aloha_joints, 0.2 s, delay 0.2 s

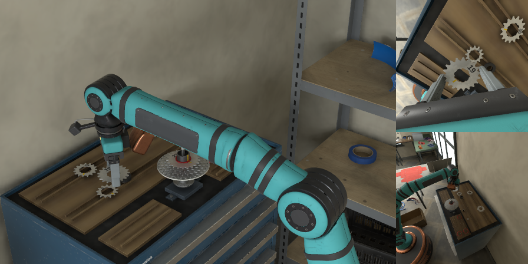R joints 17 18 66 0 96 133, 797 -230 106, 0 0 -100, 50 -87 0, 79. Camera 216 1048 1073, 23 -82 -52, -96 -26 -1
[0.304, 0.313, 1.153, 0.005, 1.670, 2.316, 0.72]

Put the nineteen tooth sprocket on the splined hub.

[0.421, 0.226, 1.186, 0.001, 1.729, 2.125, 0.62]
